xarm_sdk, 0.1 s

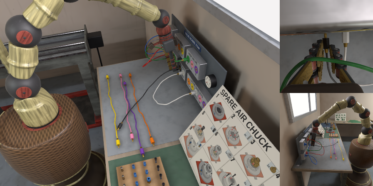R 735 -10 862, 19 -11 -97, -22 -97 7, 13. Base. Camera 255 -801 1506, 24 71 -66, 91 -40 -9
arm.set_servo_cartesian([735.2, -10.3, 861.8, 176.1, -12.3, -11.6])
arm.set_gripper_position(83)
base.move(0.0, 0.0, 0.0)

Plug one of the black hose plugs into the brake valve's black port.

arm.set_servo_cartesian([748.8, -12.1, 866.3, 176.8, -14.2, -11.8])
arm.set_gripper_position(1)
